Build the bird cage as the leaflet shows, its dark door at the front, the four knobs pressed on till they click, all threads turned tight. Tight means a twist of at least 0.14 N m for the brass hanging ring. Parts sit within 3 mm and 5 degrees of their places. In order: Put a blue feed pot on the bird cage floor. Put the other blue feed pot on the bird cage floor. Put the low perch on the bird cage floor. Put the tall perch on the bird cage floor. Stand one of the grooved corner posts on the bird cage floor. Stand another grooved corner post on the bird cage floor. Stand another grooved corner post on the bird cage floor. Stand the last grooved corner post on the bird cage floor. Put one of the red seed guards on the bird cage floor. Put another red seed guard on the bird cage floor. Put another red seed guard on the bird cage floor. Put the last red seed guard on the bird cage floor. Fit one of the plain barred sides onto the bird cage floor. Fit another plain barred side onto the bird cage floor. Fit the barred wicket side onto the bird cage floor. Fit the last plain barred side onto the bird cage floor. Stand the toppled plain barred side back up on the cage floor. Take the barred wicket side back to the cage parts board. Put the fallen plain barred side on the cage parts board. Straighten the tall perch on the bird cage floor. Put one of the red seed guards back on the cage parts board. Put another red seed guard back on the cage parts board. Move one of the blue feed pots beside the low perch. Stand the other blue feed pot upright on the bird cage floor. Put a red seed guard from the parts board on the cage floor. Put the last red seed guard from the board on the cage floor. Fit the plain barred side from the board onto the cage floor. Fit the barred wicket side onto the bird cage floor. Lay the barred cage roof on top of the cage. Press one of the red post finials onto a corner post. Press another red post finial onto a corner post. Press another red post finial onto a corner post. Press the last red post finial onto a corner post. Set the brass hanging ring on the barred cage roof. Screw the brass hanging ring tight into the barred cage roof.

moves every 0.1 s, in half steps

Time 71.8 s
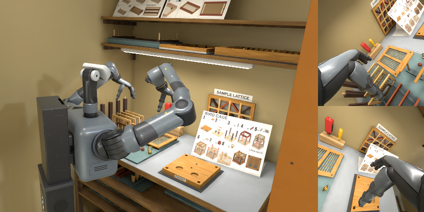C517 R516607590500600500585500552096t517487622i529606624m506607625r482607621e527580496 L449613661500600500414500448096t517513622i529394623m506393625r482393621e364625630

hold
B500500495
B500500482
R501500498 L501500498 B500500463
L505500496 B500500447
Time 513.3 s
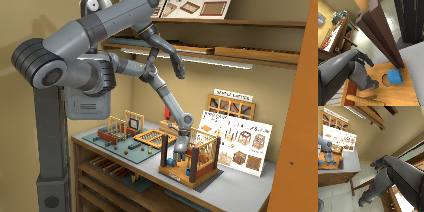C517 R503538469500600500598500521096t517487622i529606623m506607625r482607621e431524397 L533669558507599512530487594030t517486624i526422625m506456575r487460566e486561610

L491498508512510507500
L491498508511510506500
L491498508510510507500
L491496508511510508500
L491498508511510508500
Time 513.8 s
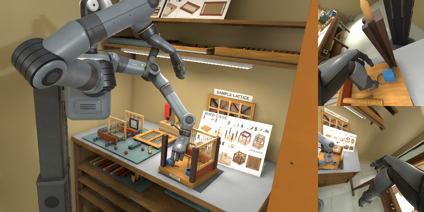C517 R503538470500600500598500521096t517487622i529606623m506607625r482607621e431524397 L531669561502598521540479589030t517486624i526422625m506456575r487460566e489558606

L491498508511510508500
L491498508510508510500
L491498508508508509500
L494498508508508506500
L495498504506506505500
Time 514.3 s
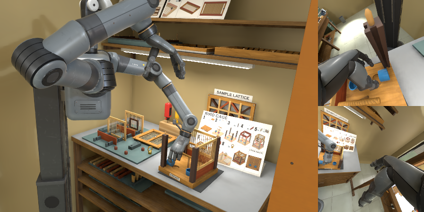C517 R503538469500600500598500521096t517487622i529606623m506607625r482607621e431524397 L528668564498595530549475583030t517486624i526422625m506456575r487460566e492557602

L495498504505504504500
L496500505505504504500
L496500505505504504500
L496498505505502504500
hold
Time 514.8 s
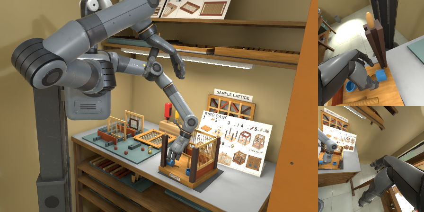C517 R503538469500600500598500521096t517487622i529606623m506607625r482607621e431524397 L527668565495594535553473580030t517486624i526422625m506456575r487460566e493557599

hold
hold
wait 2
L499516504
L497530510499502502500
L496534512
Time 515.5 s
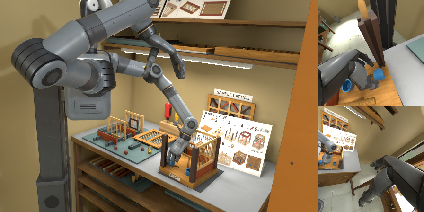C517 R503538469500600500598500521096t517487622i529606623m506607625r482607621e431524397 L527672567494594535554474580030t517486624i526422625m506456575r487460566e493560599

L497530510
L497524508
L498518506
L499510504
hold
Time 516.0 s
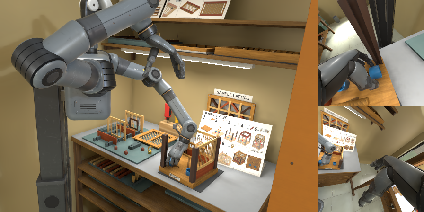C517 R503538469500600500598500521096t517487622i529606623m506607625r482607621e431524397 L526677568495594534554474580030t517486624i526422625m506456575r487460566e492565598

hold
Lt500497500i500503500
Lt500495500i499505500
Lt500495500
Lt500495500i500505500
Lt500495500i500505500
Lt500499500i500501500
